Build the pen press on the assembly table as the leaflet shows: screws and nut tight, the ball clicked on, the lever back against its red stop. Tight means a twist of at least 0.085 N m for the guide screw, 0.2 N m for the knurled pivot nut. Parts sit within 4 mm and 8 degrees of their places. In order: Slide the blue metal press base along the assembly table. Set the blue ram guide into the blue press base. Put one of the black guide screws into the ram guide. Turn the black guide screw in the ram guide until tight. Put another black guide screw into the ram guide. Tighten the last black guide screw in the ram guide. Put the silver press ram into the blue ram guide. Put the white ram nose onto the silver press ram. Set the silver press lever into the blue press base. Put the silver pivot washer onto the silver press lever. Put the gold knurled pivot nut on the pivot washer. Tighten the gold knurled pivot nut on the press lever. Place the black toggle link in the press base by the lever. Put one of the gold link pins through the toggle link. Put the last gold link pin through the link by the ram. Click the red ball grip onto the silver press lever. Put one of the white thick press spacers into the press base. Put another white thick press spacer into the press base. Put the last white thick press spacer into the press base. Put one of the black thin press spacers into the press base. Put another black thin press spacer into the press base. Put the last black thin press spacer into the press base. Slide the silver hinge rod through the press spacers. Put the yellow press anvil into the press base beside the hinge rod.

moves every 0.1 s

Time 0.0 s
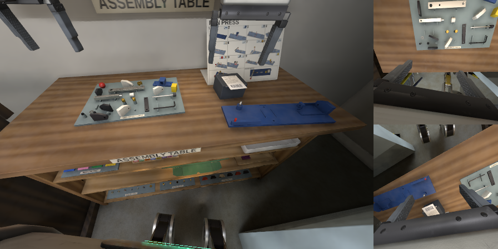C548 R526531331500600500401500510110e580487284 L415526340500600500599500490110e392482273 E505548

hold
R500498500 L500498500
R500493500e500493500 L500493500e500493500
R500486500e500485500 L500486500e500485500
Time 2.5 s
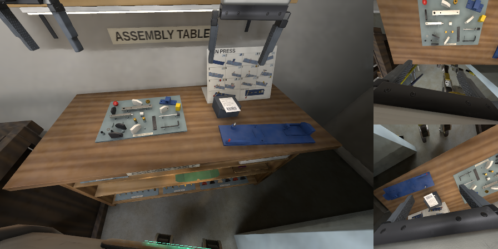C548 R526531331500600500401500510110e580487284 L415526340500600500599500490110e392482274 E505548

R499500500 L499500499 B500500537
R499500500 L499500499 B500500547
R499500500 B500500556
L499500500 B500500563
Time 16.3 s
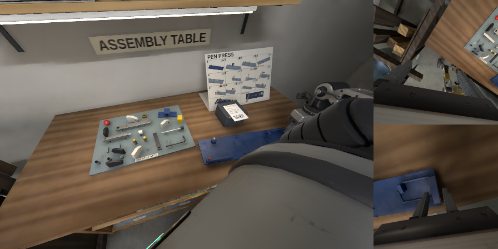C548 R616610341500600501598500518032e612540270 L363526256500600500579500561110e392482191 E462548

R484473494e501495490
R472480491499501500500e501496488
R459491487499502500500e500499491
R452498484500502500500e500499490
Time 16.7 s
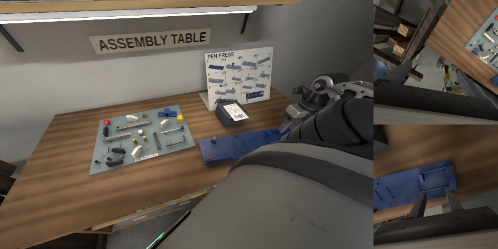C548 R601603336501600500599499516046e612538266 L363526256500600500579500561110e392482191 E462548

R450500483e500499493
R450500483500501500500e500500498
R450500485499502501500e500502505
R449501488499502501500e500503514
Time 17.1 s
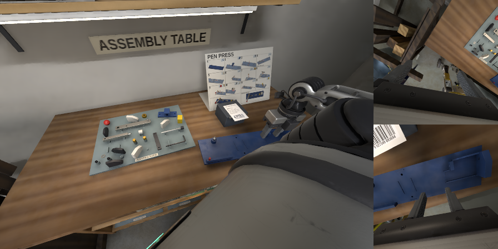C548 R579603329501600500599499513046e612538265 L363526256500600500579500561110e392482191 E462548

R448500493e500503524
R448500501500501500500e498502538
R450500510500502500500e495500549
R451500517500502501500e489497557
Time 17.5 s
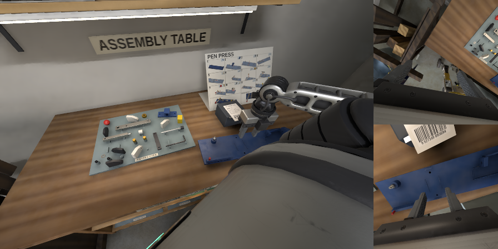C548 R556603331501600501599499511046e611539281 L363526256500600500579500561110e392482191 E462548

R453499523e482493561
R454499525500501501500e476488561
R454499526500502500500
R455499526
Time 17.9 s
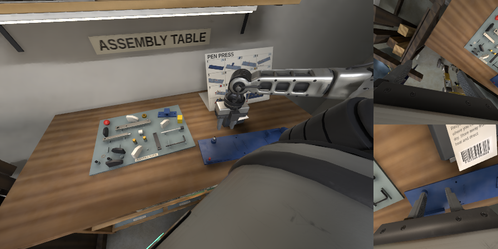C548 R536603342501600500600499509046e601533309 L363526256500600500579500561110e392482191 E462548

R454500526
R454500525500501501500
R454499525
R454499526501501501500
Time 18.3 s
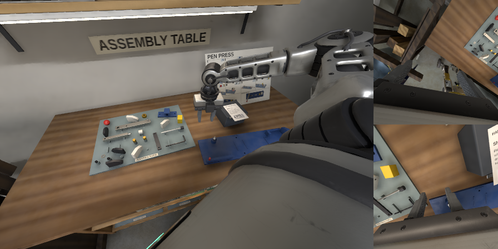C548 R516603354501600500600499508046e582526329 L363526256500600500579500561110e392482191 E462548

R454500526
R454500525500501500500
R454499525500501500500
R454499526501501501500
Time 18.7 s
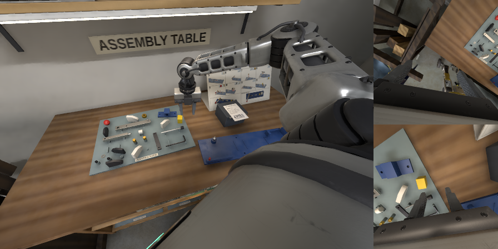C548 R495603365501600500600499506046e561524339 L363526256500600500579500561110e392482191 E462548

R454499526501501501500
R455499525
R457500525501501500500
R463502522
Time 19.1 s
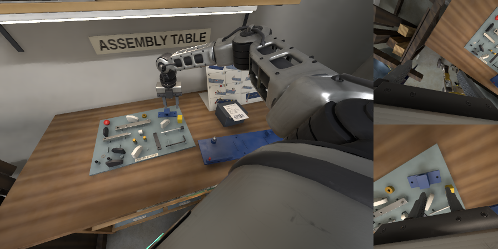C548 R475603376500600500600500504046e538526343 L363526256500600500579500561110e392482191 E462548

R471504517500501500500
R483504511
R494502504
hold
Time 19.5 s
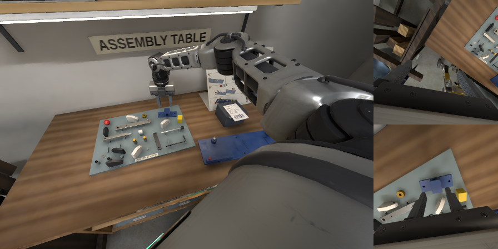C548 R469604380501600500600499504046e527530342 L363526256500600500579500561110e392482191 E462548

R501500501
hold
R500500500
R501505500
